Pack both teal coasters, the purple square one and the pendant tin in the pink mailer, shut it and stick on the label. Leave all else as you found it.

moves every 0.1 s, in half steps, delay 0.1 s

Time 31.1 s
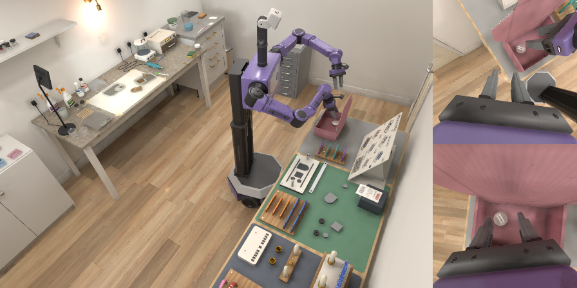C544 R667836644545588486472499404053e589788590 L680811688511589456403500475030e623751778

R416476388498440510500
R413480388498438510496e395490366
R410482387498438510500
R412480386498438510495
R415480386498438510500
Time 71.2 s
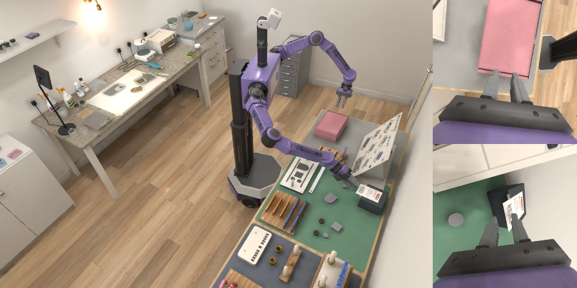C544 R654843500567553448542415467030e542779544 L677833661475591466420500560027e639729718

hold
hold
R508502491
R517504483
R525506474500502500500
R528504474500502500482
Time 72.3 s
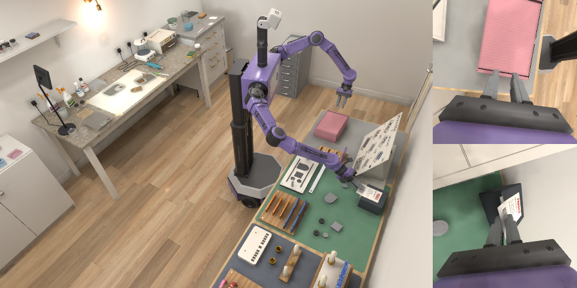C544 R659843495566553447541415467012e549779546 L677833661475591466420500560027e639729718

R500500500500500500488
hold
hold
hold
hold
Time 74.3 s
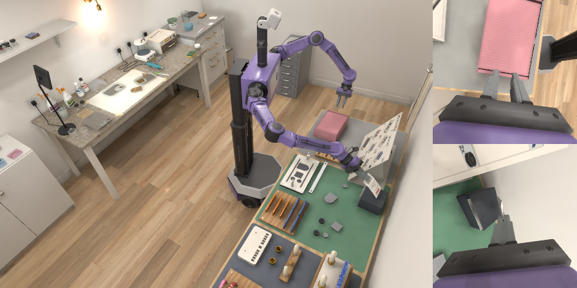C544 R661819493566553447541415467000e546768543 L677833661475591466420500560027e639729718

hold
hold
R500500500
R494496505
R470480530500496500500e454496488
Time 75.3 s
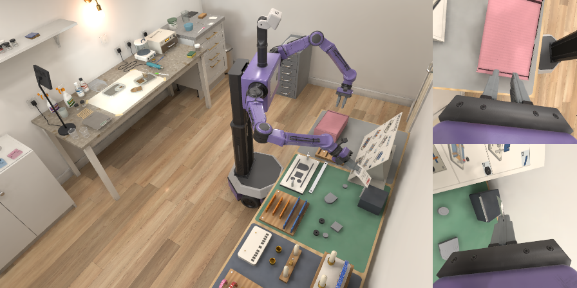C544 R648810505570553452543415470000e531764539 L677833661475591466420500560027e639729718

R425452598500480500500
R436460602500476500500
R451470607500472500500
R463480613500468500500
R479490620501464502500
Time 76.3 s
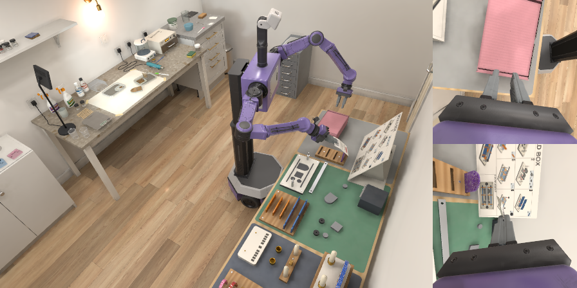C544 R635802553584553489552415494000e507761542 L677833661475591466420500560027e639729718

R541532645500444500500
R541534645500444500500e572512490
R541534645500446500500e580518491
R538536645500446500500
R538534645500446500500
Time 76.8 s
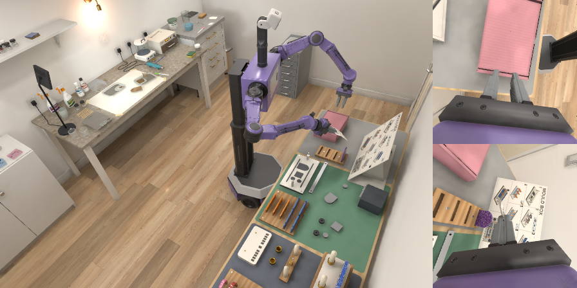C544 R643809582582553521551415514000e522763539 L677833661475591466420500560027e639729718

R538534645500444500500
R537532643500444500500
R536534641500444500500e616502519
R534534643500446500500
R533536641501446502500
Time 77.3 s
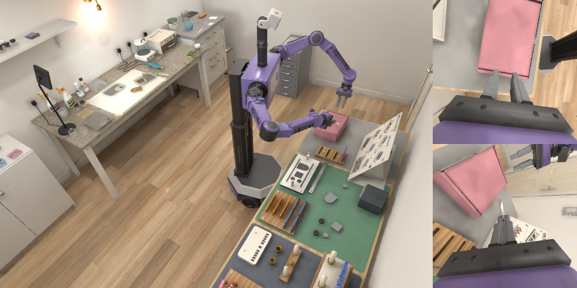C544 R650816611568553551542415533000e544764541 L677833661475591466420500560027e639729718

R532540634501450502500
R529546618502456499500
R524560586502470499500
R516574551
R501580514500494500500
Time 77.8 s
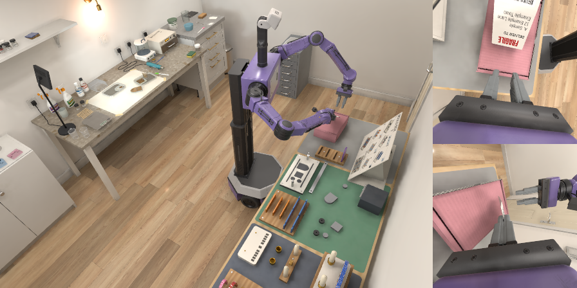C544 R656826633551553568532415542000e562774550 L677833661475591466420500560027e639729718

R490578490
R484572480
R484564477
R489546486
hold
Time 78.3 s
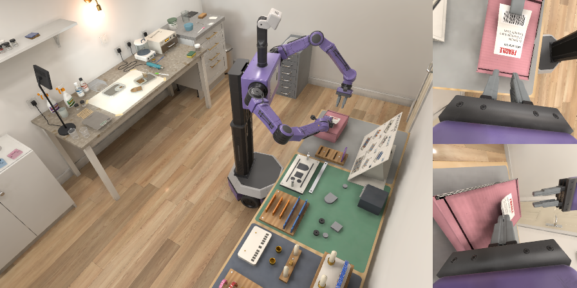C544 R654841631551553568531415543000e559783552 L677833661475591466420500560027e639729718

hold
R499502498
hold
hold
L479514471
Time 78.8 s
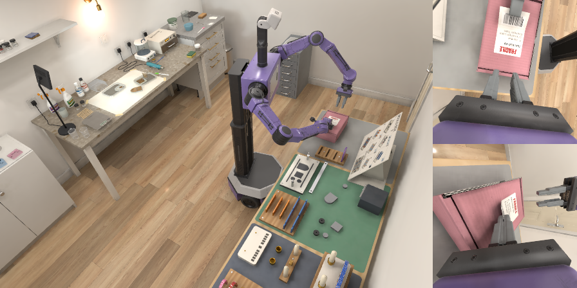C544 R654842631551553568531415543000e559784552 L677833661475591466420500560027e639729718

L457530445
L438544421
L437548420
L452546436500498500500
R500498500500500500513 L467544460
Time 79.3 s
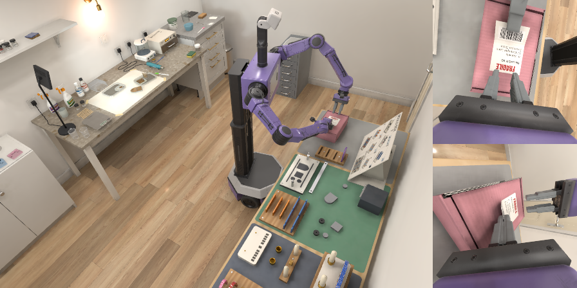C544 R654842631551553568531415543000e559784552 L667841648475591466420500560027e638732709

L485532481
hold
R500500500
R496500495
R480494472
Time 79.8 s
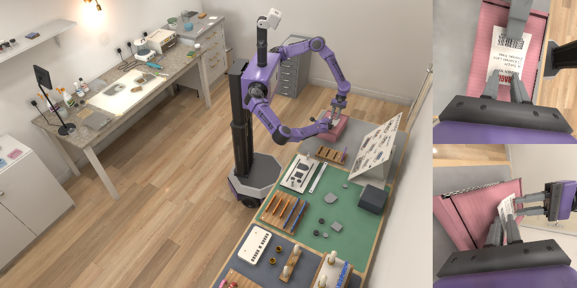C544 R654841631551553568531415543013e559784552 L665844646476591466419500559027e639734707

R461488446498500501500
R441490419491500508500
R434500407485500513500
R439524416481500515500
R451548434485500513500 L496504495
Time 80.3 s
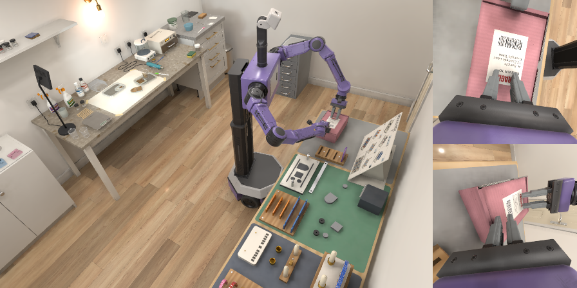C544 R645840618549558565535419547013e550780546 L665844646476591466419501559027e639734707

R474566465 L485504479e499504493
R494570489 L470504460
R504552502 L459504443
R504532505498500501500 L454504437
L454504434
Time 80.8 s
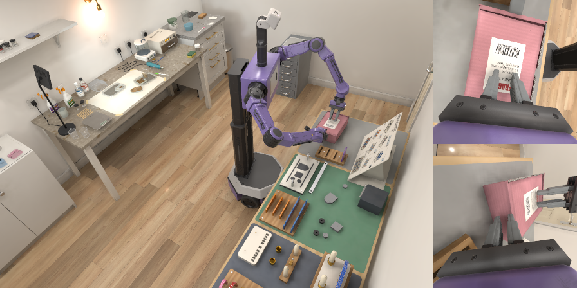C544 R641849612547562562537422550016e546781545 L660844639476591466419501559027e637734703

L457504435
L458506436
L461504439
L470506454
L484504474
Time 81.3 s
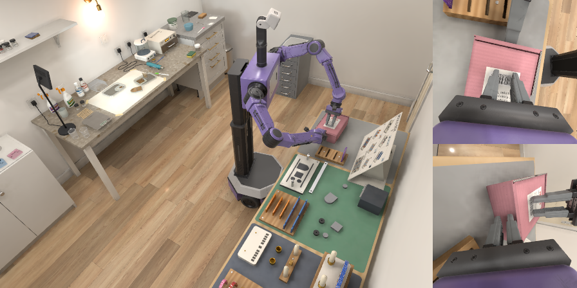C544 R640851612547563562538422550013e546781545 L652844628476591466419500559027e634734696

R504504502
hold
hold
hold
R494490489 L504476505
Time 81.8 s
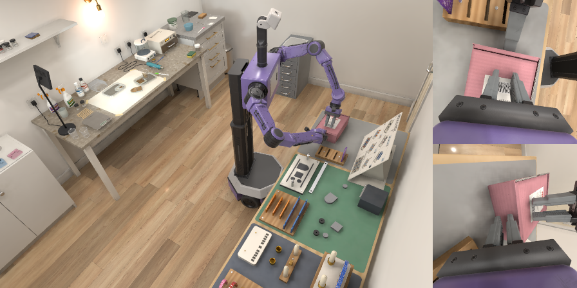C544 R640852613546564561538423551013e547781546 L650844626476591466419500559027e633733694

R487478477500500503514 L511450514498500501514
R483460470500502503500 L529434538500500500500
R484446471500504503523 L543440565500500500525
R491436479501506504500 L557452588
R496432483502506506516 L565462599500502500514
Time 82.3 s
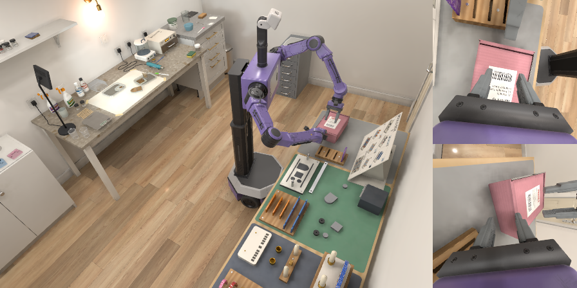C544 R638846608546565561540424551044e543778543 L655835632476591466419501559054e633727699

R501430486502506506500 L570464601
R501428486502506506517 L568466602500500500513
R500426484502508506500 L565464602
R500426484502508506517 L565464602501500502513e509494571
R500426484502508506500 L565464602
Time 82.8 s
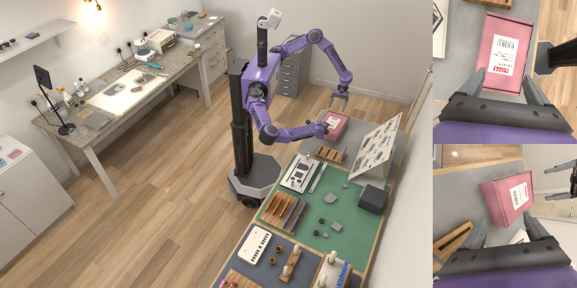C544 R638830605547566559546425547094e538769541 L670827655476591466419501559093e635722716

R501432486502506506500 L563468596
R501450492 L547478570
hold
L507496512
hold
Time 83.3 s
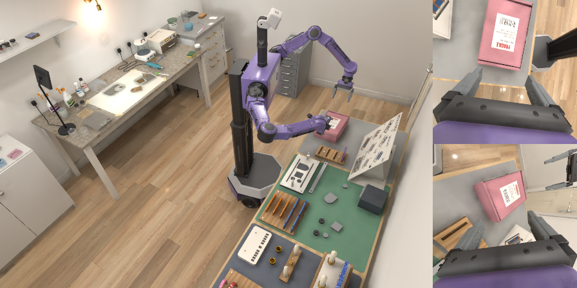C544 R638820603547567558549426545094e536766540 L678822668475591466420500559093e636723724

hold
R500500500
hold
hold
L499500498
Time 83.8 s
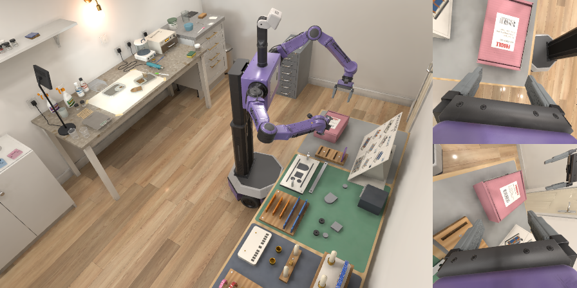C544 R638820603546567558549426545094e536766540 L678822668475591466420500559093e636723724

hold
hold
hold
hold
hold
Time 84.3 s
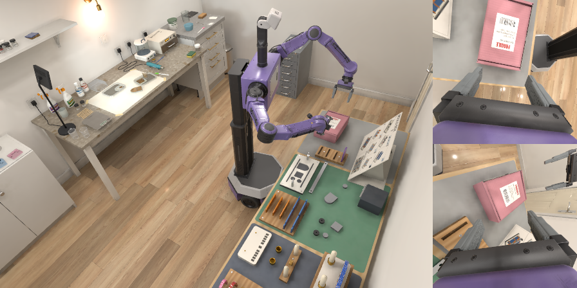C544 R638820603546567558549426545094e536766540 L678822668475591466420500559093e636723724

hold
hold
hold
hold
hold
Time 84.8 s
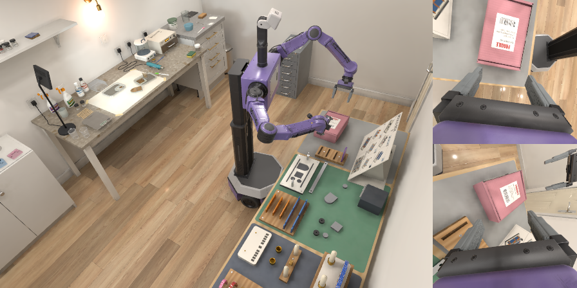C544 R638820603546567558549426545094e536766540 L678822668475591466420500559093e636723724

done
